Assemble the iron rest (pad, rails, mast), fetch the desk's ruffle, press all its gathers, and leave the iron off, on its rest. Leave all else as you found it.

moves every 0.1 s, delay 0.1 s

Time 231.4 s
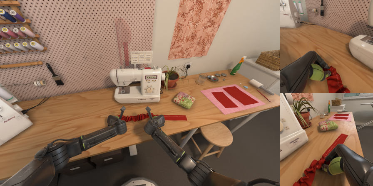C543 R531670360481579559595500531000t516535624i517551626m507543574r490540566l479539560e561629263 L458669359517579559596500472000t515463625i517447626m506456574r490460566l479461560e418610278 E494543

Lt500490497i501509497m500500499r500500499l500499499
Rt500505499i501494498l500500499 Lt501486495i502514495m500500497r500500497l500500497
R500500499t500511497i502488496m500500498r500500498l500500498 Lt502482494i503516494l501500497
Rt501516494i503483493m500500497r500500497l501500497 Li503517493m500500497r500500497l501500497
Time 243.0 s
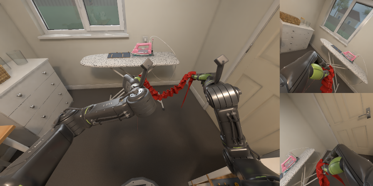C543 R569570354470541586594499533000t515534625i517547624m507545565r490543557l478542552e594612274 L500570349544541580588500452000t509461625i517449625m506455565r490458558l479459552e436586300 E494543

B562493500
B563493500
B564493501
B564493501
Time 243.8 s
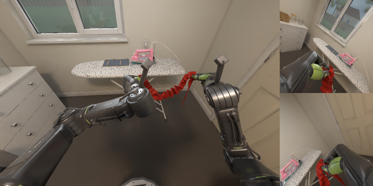C543 R569570354470541586594499533000t515534625i517547624m507545565r490543557l478542552e593612270 L500570348544541580588500452000t509461625i517449625m506455565r490458558l479459552e436586296 E494543

B564493500
B564493500
B563493500
B562493501
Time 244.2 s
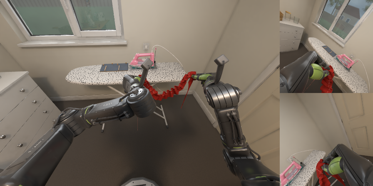C543 R569570354470541586594499533000t515534625i517547624m507545565r490543557l478542552e593612270 L500570348544541580588500452000t509461625i517449625m506455565r490458558l479459552e436586296 E494543

B562493501
B561494500
B561494500
B559493500
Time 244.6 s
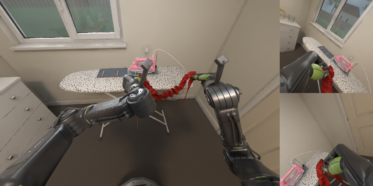C543 R569569354470541586594499533000t515534625i517547624m507545565r490543557l478542552e593612271 L500570348544541580588500452000t509461625i517449625m506455565r490458558l479459552e435586297 E494543

B557493501
B556494500
B554494500
B553494500
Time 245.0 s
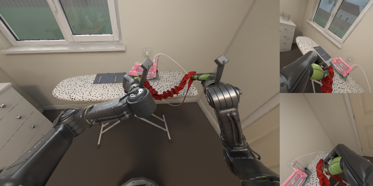C543 R569570354470541586594499533000t515534625i517547624m507545565r490543557l478542552e593612271 L500570348544541580588500452000t509461625i517449625m506455565r490458558l479459552e435586297 E494543

B552494501
B550495501
B547495500
B546495500
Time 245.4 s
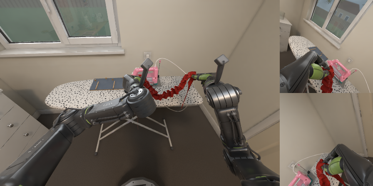C543 R569570354470541586594499533000t515534625i517547624m507545565r490543557l478542552e593612271 L500570348544541580588500452000t509461625i517449625m506455565r490458558l479459552e436586297 E494543

B543495500
B541496500
B538496500
B537496500
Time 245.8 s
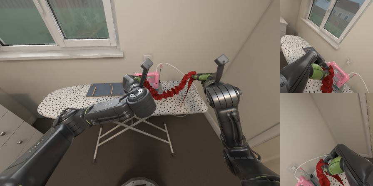C543 R569570354470541586594499533000t515534625i517547624m507545565r490543557l478542552e594612273 L500570348544541580588500452000t509461625i517449625m506455565r490458558l479459552e436586299 E494543

B535496500
B532496500
B529497501
B527497501
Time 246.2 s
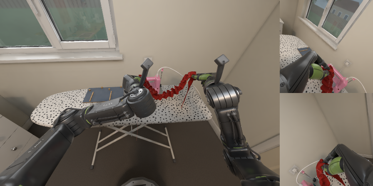C543 R569570354470541586594499533000t515534625i517547624m507545565r490543557l478542552e594612272 L500570348544541580588500452000t509461625i517449625m506455565r490458558l479459552e436586298 E494543

B524497500
B521498500
B519498500
B516498500
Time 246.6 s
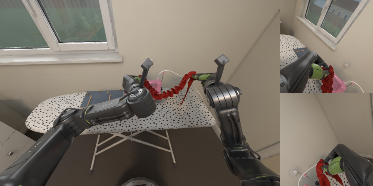C543 R569570354470541586594499533000t515534625i517547624m507545565r490543557l478542552e593612273 L500570348544541580588500452000t509461625i517449625m506455565r490458558l479459552e436586299 E494543

B513498500
B510499500
B507499500
B504500500
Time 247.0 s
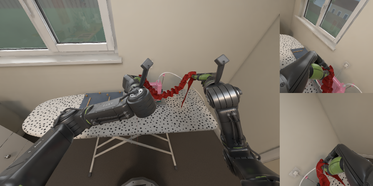C543 R569570354470541586594499533000t515534625i517547624m507545565r490543557l478542552e594612273 L500570348544541580588500452000t509461625i517449625m506455565r490458558l479459552e436586299 E494543

hold
hold
hold
hold
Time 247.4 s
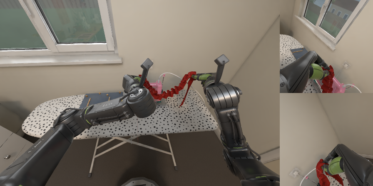C543 R569569354470541586594499533000t515534625i517547624m507545565r490543557l478542552e594612274 L500570348544541580588500452000t509461625i517449625m506455565r490458558l479459552e436586300 E494543

hold
hold
hold
hold
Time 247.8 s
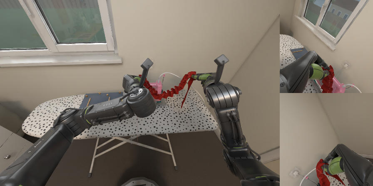C543 R569570354470541586594499533000t515534625i517547624m507545565r490543557l478542552e594612274 L500570348544541580588500452000t509461625i517449625m506455565r490458558l479459552e436586300 E494543

hold
hold
hold
hold
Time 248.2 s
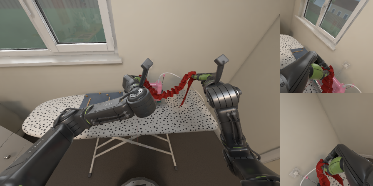C543 R569569354470541586594499533000t515534625i517547624m507545565r490543557l478542552e594612274 L500570348544541580588500452000t509461625i517449625m506455565r490458558l479459552e436586300 E494543

hold
hold
hold
hold
